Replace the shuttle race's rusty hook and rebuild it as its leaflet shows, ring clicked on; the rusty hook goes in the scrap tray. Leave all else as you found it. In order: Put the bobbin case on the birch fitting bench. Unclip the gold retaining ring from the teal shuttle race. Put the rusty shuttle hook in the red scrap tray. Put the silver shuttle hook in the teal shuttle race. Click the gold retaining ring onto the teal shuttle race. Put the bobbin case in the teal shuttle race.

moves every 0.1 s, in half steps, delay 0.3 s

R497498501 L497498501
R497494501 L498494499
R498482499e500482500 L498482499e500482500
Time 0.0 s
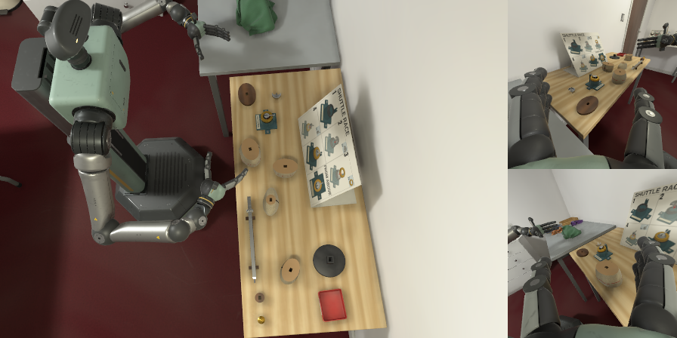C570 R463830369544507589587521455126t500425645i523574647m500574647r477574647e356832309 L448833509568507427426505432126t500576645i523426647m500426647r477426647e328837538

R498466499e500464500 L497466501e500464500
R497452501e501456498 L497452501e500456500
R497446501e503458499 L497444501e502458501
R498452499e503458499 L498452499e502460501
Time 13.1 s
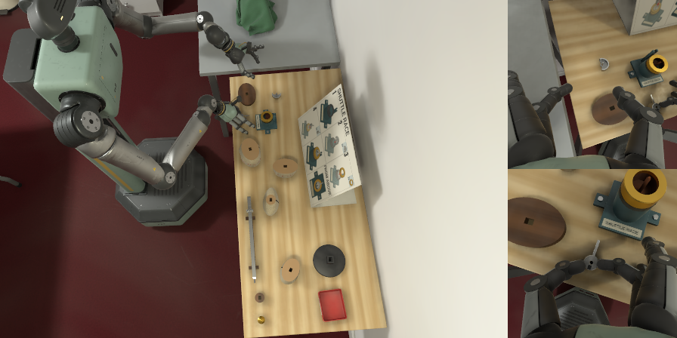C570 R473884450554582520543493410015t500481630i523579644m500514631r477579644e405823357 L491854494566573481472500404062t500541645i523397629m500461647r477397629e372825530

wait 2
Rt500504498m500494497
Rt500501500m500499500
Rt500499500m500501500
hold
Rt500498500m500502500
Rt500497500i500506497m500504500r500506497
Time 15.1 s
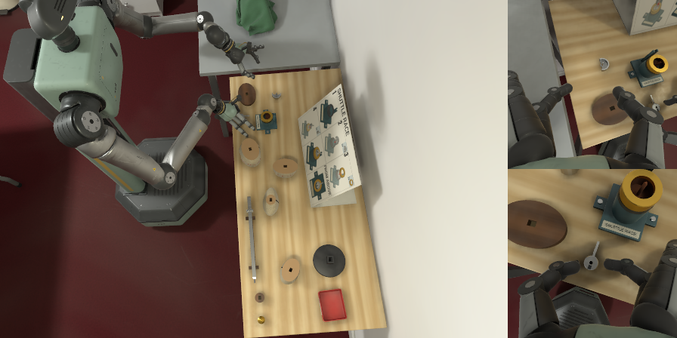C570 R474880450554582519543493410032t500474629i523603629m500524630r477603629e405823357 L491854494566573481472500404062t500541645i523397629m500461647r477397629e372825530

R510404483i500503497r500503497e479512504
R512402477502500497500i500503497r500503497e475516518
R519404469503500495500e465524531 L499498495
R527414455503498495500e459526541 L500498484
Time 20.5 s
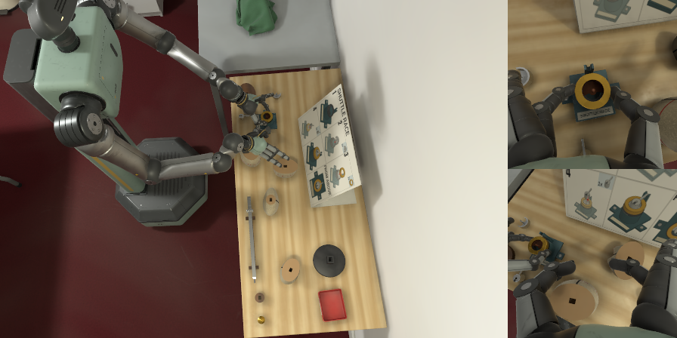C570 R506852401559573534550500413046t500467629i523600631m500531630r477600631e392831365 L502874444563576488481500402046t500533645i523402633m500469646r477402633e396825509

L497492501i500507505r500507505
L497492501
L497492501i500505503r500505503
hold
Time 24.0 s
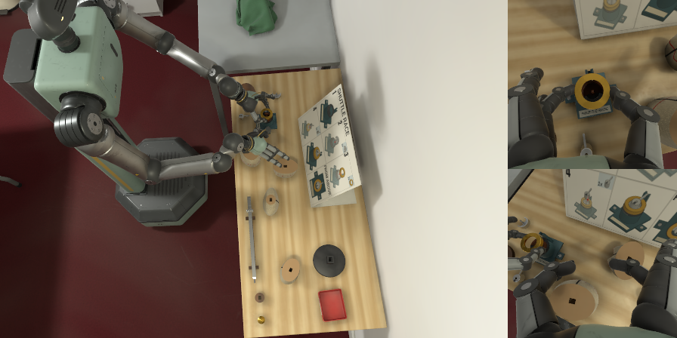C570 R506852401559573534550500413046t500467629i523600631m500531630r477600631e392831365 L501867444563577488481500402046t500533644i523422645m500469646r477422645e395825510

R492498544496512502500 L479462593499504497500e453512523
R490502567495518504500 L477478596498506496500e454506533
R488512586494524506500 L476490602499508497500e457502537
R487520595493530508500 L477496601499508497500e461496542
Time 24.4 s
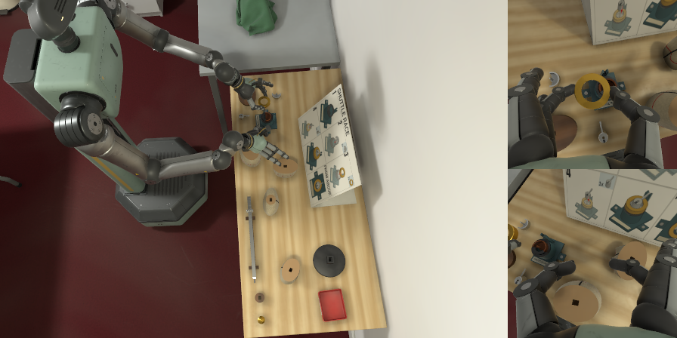C570 R506852404560574531547500412046t500467629i523600631m500531630r477600631e392831366 L499857458564575486478500402046t500533644i523422645m500469646r477422645e386828515

R486534594492532509500 L479498593499504497500e466492545
R487542588493530508500 L482500580499502497500
R488546579495522504500 L486498559
R489542568496514502500 L490496540500502500500
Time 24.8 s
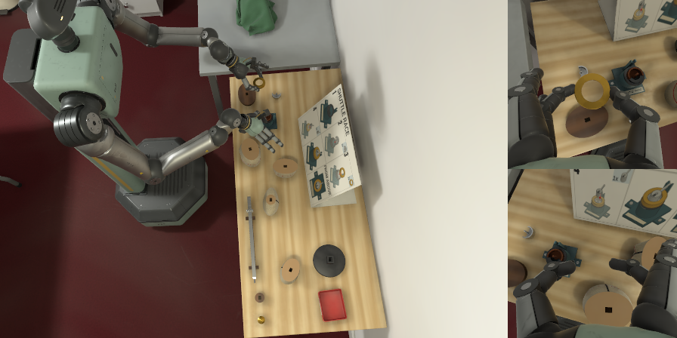C570 R503856423560579516529497404046t500467629i523600631m500531630r477600631e399828364 L494855480565573482473500404046t500533644i523422645m500469646r477422645e376827524

R492532549499508502500 L493498524
R495520532499504502500 L495498513
R494512517e513490517
R496504511500502500500e509492508 L497496501
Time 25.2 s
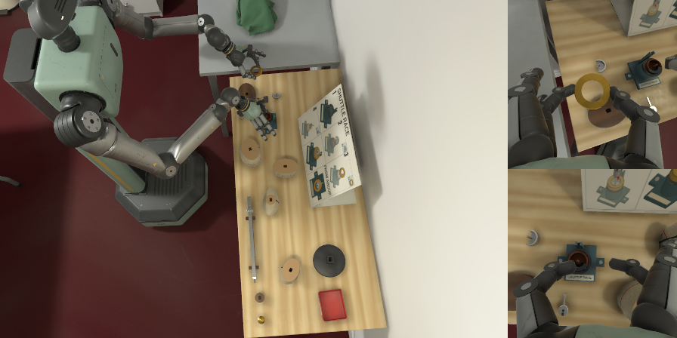C570 R502866439559581503514494401046t500467629i523600631m500531630r477600631e408823370 L491855493566573481472500404046t500533644i523422645m500469646r477422645e373826529

R497502505
R498502503
hold
hold
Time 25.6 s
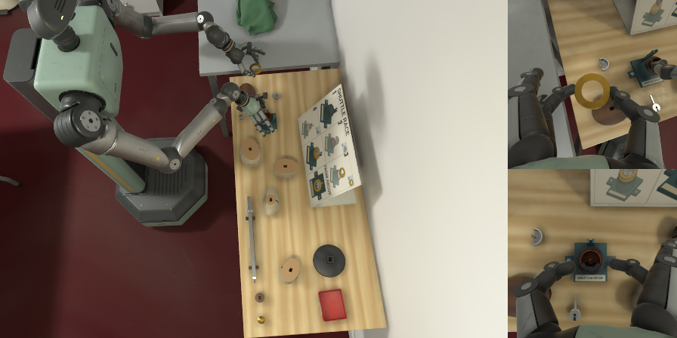C570 R501868443558581502512493401046t500467629i523600631m500531630r477600631e410822372 L491855494566573481472500404046t500533644i523422645m500469646r477422645e372825530

L498498499
hold
hold
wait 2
R498498496 L498496496
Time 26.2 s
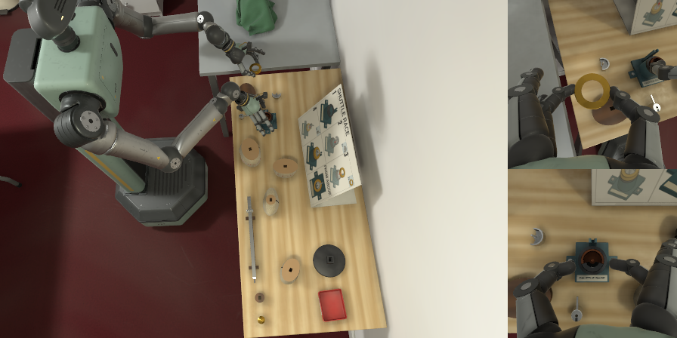C570 R501869444558581502512494401046t500467629i523600631m500531630r477600631e410822373 L491855494566573481472500404046t500533644i523422645m500469646r477422645e372825530

hold
R498498496
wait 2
R502508497
R507518497
R505526499
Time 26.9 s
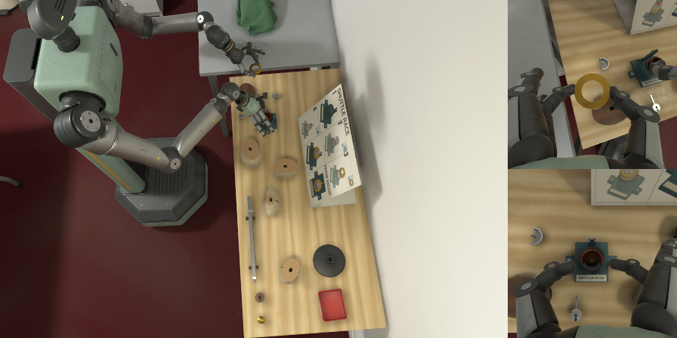C570 R501869443558581502512494401046t500467629i523600631m500531630r477600631e410822372 L491855494566573481472500404046t500533644i523422645m500469646r477422645e372825530

R504528498
R501522498
R498512499
R498506499
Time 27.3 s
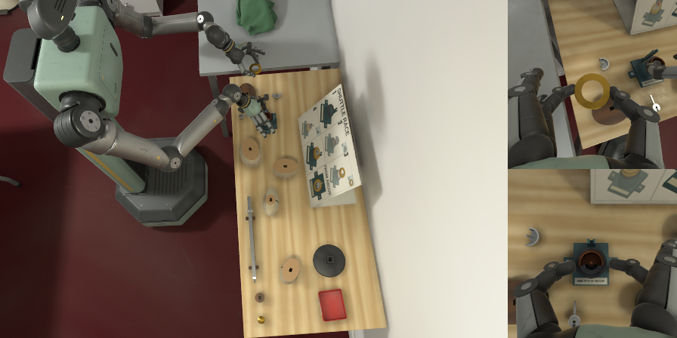C570 R502873443558581502512493401046t500467629i523600631m500531630r477600631e410822374 L491855494566573481472500404046t500533644i523422645m500469646r477422645e372825530

R498502499
hold
hold
Ri500502498m500498500r500502498
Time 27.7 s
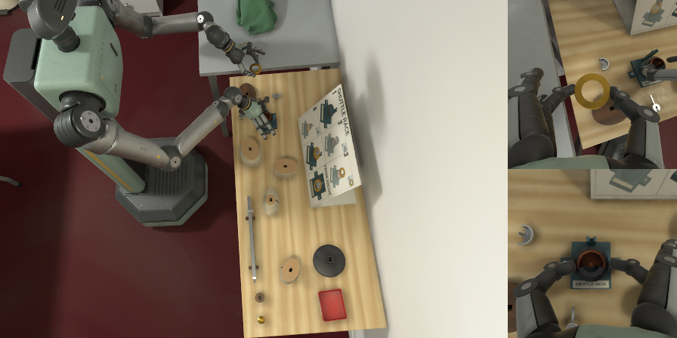C570 R502876443558581502512493401046t500467629i523600631m500531630r477600631e410822374 L491855494566573481472500404046t500533644i523422645m500469646r477422645e372825530

Rt500503500m500495500
Rt500504500
Rt500507500m500495500
Ri500503497m500495500
Rt500505500m500495500
R499498497500502500500t500499500m500499500
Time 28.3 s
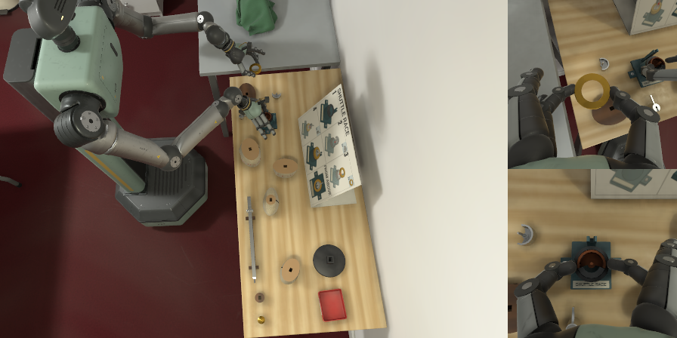C570 R502876443558581502512494401040t500470629i523599632m500527630r477600632e410822374 L491855494566573481472500404046t500533644i523422645m500469646r477422645e372825530

Rt500501499i500502498m500495498r500502498
Rt500505498i500499500m500491496r500499501
Rt500507497i500496503m500488495r500496503
Ri500495504r500494505
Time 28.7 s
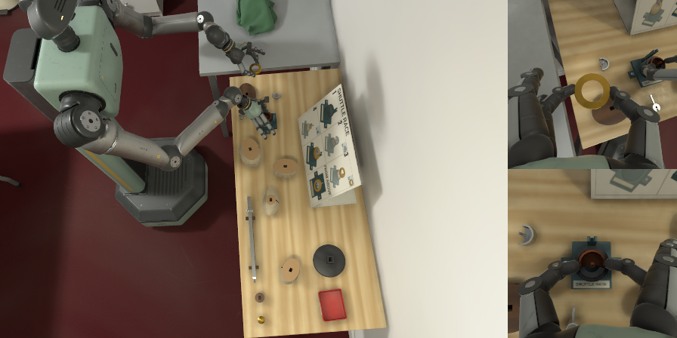C570 R502876443558581501511494401036t500472629i523599632m500525631r477599632e410822374 L491855494566573481472500404046t500533644i523422645m500469646r477422645e372825530

R497496498t500508497i500496503m500487495r500493505
R497490498i500497502r500493505
R498478499
R498466499m500487494r500495503
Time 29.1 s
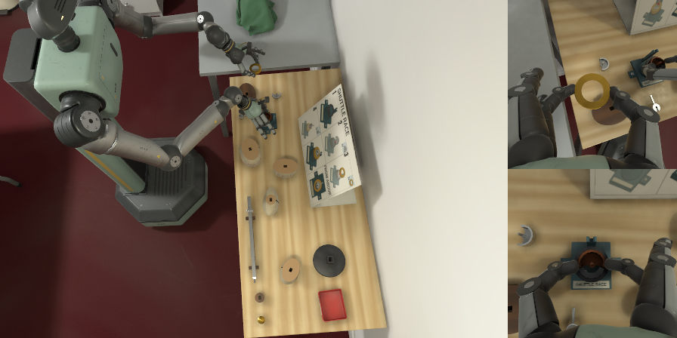C570 R503876443558581501511494401035t500472629i523592638m500525631r477595636e410822374 L491855494566573481472500404046t500533644i523422645m500469646r477422645e372825530

R498460499
R498456499
R497450498i500502499r500496502
R497446498
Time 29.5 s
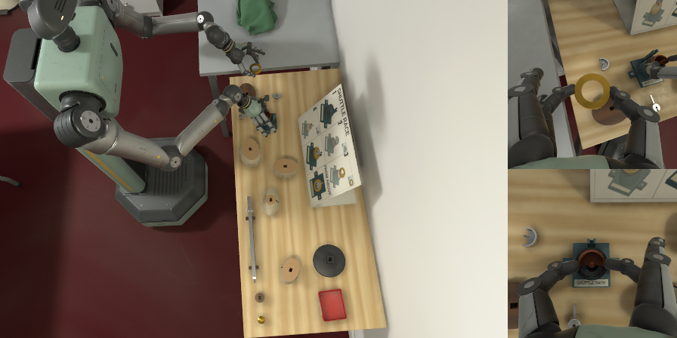C570 R502871443558581501511494401035t500472629i523587641m500524631r477588641e410821374 L491855494566573481472500404046t500533644i523422645m500469646r477422645e372825530

R499452497
R498462499r500496502
R498474499
R498482499
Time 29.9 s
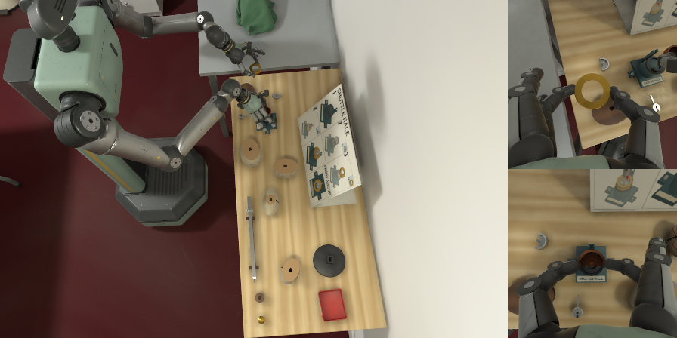C570 R502861443558581501511494401035t500472629i523588641m500524631r477584643e411821373 L491855494566573481472500404046t500533644i523422645m500469646r477422645e372825530

Rr500497501
R498494499
hold
hold
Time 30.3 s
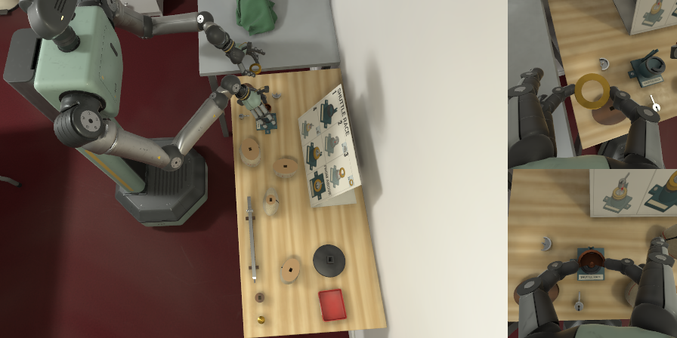C570 R502856443558581501511494401035t500472629i523589640m500524631r477581644e411821374 L491855494566573481472500404046t500533644i523422645m500469646r477422645e372825530

hold
B502497502
B506490507
B513479514
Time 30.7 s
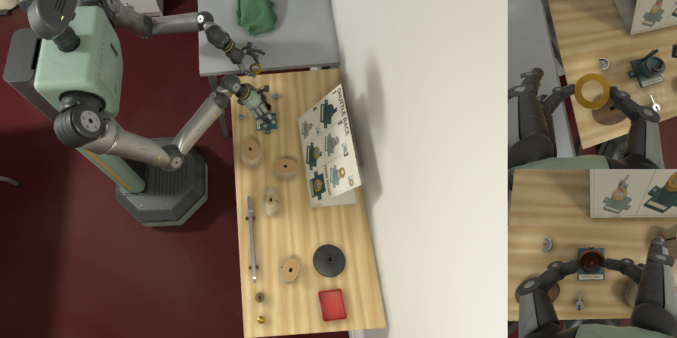C570 R502856443558581501511494401035t500472629i523589640m500524631r477578645e411820374 L491855494566573481472500404046t500533644i523422645m500469646r477422645e372825530

B520468520
B526459526
B530452531
B532448533
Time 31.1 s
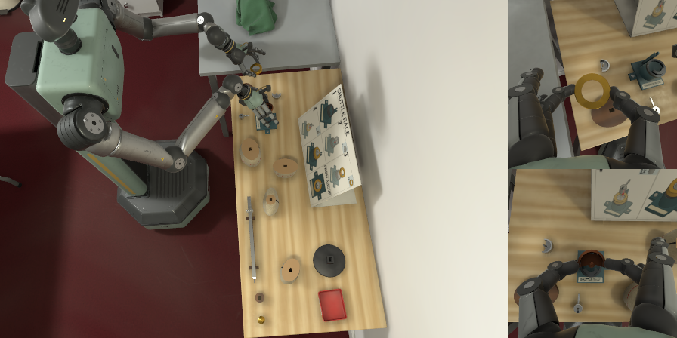C570 R507856442558581503515493401035t500472629i523589640m500524631r477578645e419821368 L493855492566573483476500403046t500533644i523422645m500469646r477422645e374825522

B533447535
B532449534
B531452532
B527457528
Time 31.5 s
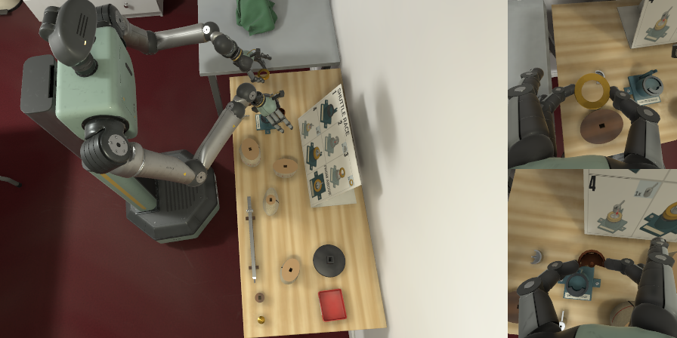C570 R520856436557582509525494403035t500472629i523589640m500524631r477578645e439821355 L502855484568573490485500401046t500533644i523422645m500469646r477422645e380825504

B522465523
B516474517
B509485510
hold
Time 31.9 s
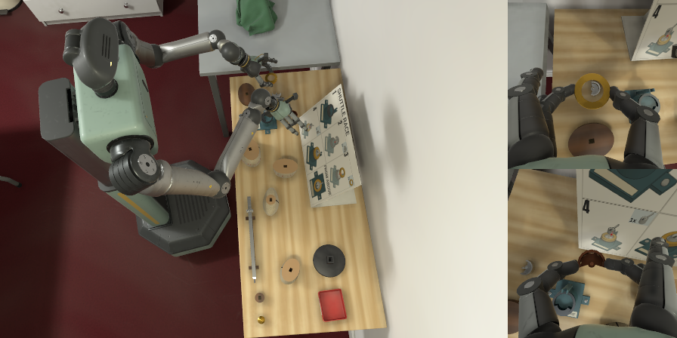C570 R532856433556582514533494406035t500472629i523589640m500524631r477578645e458820345 L510855479568573496494500400046t500533644i523422645m500469646r477422645e386825489

hold
hold
hold
R503500495
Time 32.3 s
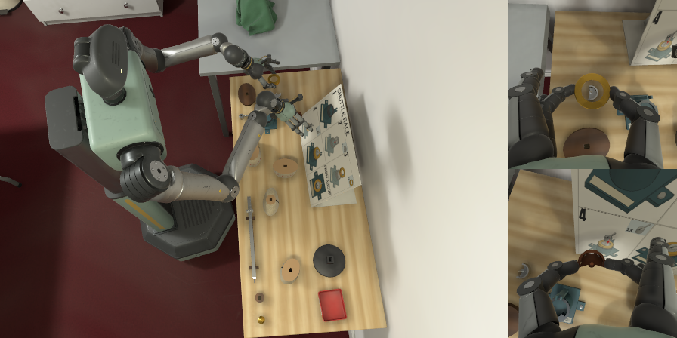C570 R534856433556581515535494406035t500472629i523589640m500524631r477578645e462821344 L510854479568573497496500400046t500533644i523422645m500469646r477422645e387825486

hold
hold
hold
hold
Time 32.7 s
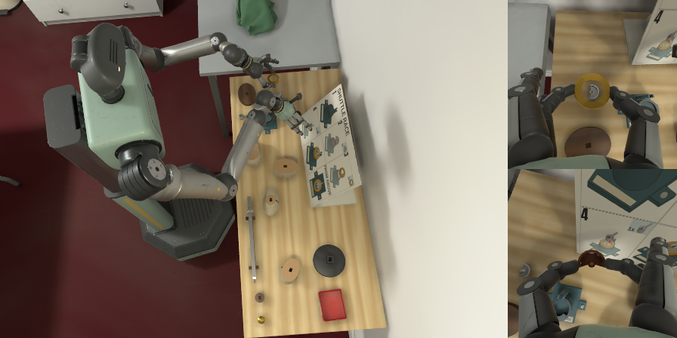C570 R534856433556582515535494406035t500472629i523589640m500524631r477578645e462821344 L511855479568573497496500400046t500533644i523422645m500469646r477422645e387825486

hold
R501498487
R503498472500502500500
R505498449500504500500
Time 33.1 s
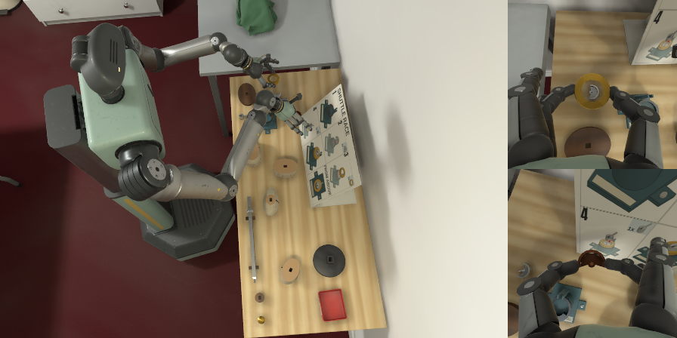C570 R534856433556581515535494406035t500472629i523589640m500524631r477578645e462820344 L510855479568573497496500400046t500533644i523422645m500469646r477422645e387825486

R507498427500506500500
R511498408498506499500
R512498398498506499500
R513500396500508500500
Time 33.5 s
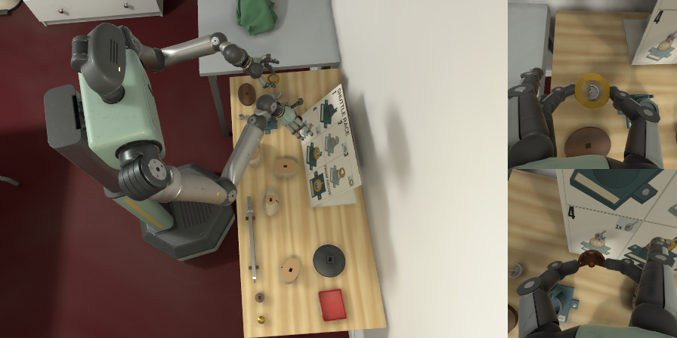C570 R535856423556582514532493406035t500472629i523589640m500524631r477578645e460823337 L510855479568573497496500400046t500533644i523422645m500469646r477422645e387825486

R513500393497508501500
R513498393497508501500
R513498393498508499500
R513500393498508499500
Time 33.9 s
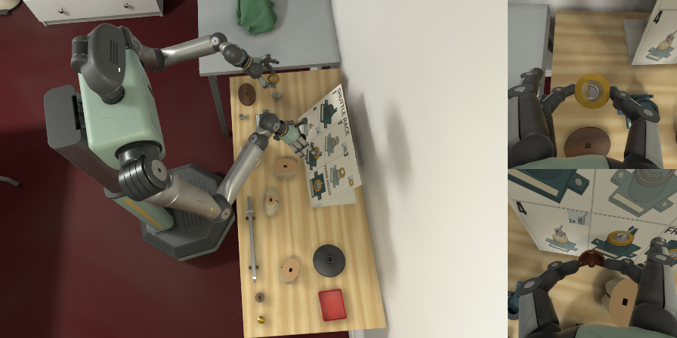C570 R538856401557582510527492404035t500472629i523589640m500524631r477578645e454827323 L510855479568573497496500400046t500533644i523422645m500469646r477422645e387825486

R513502396498508499500
R514504394498510499500e464508471
R514504394498510499500e466506475
R513506396497510501500
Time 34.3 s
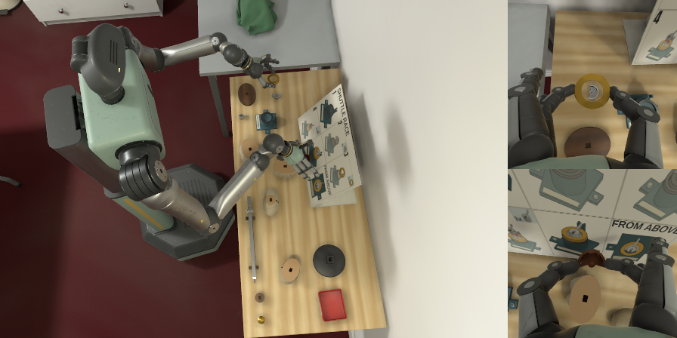C570 R542856378557582506522491403035t500472629i523589640m500524631r477578645e444830315 L510855479568573497496500400046t500533644i523422645m500469646r477422645e387825486

R513508393497510501500
R512508398498510499500
R513508396498510499500
R513510396498510499500
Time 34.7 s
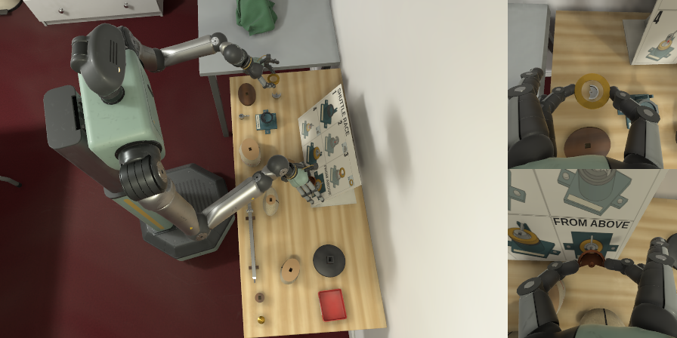C570 R545858357557582501516490402035t500472629i523589640m500524631r477578645e437831311 L510855479568573497496500400046t500533644i523422645m500469646r477422645e387825486

R513510396497510501500e492500490
R513510396496512500500e498498487
R514508394497512498500e500498493
R513510396498510499500e505498496
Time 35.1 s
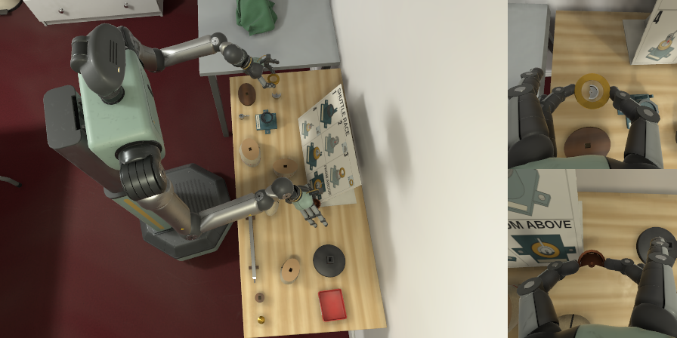C570 R548861331557582495508489401035t500472629i523589640m500524631r477578645e431833312 L510855479568573497496500400046t500533644i523422645m500469646r477422645e387825486

R512508395498510499500e511496490
R513510396498510499500e515494486
R514510394497510501500e519492481
R513512396497508501500e521490480
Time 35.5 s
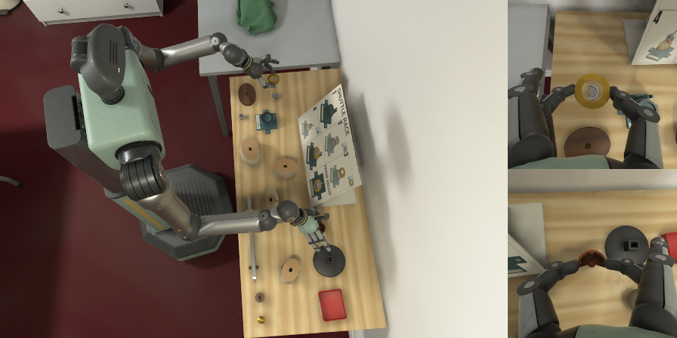C570 R551863308557581489500487401035t500472629i523589640m500524631r477578645e431833311 L510855479568573497496500400046t500533644i523422645m500469646r477422645e387825486

R512514395498506499500e523488477
R513514396498506499500e525486473
R512514398498506499500e528482468
R512516398498504499500e529478464
